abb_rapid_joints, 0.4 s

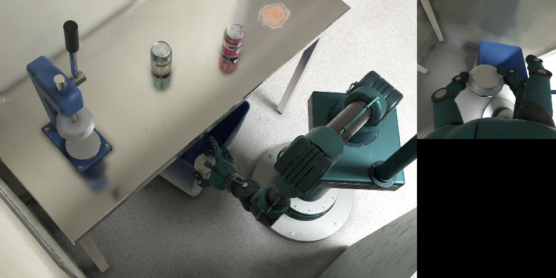R joints -47 58 122 52 5 160, 500 135 713, 51 -59 -62, -53 -79 32, 60, tips 0 -44 144, 35 78 145, 12 28 146, -12 41 147, -35 78 145. Camera 611 726 2373, -7 -38 -92, -100 -3 8
MoveAbsJ [-47.0,58.2,122.0,51.6,4.8,160.3], vmax, fine, tool0;
g_MoveTo 60.5;
Set_thumb [0.0,-44.4,144.2];
Set_index [34.5,78.1,145.2];
Set_middle [11.5,27.8,145.6];
Set_ring [-11.5,40.8,146.9];
Set_little [-34.5,77.8,144.9];

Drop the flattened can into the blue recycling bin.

MoveAbsJ [-35.8,66.8,120.6,48.0,-3.6,154.4], vmax, fine, tool0;
g_MoveTo 45.9;
Set_thumb [0.0,-36.2,144.2];
Set_index [34.5,77.8,145.4];
Set_middle [11.5,28.0,145.7];
Set_ring [-11.5,27.4,145.4];
Set_little [-34.5,77.4,145.0];
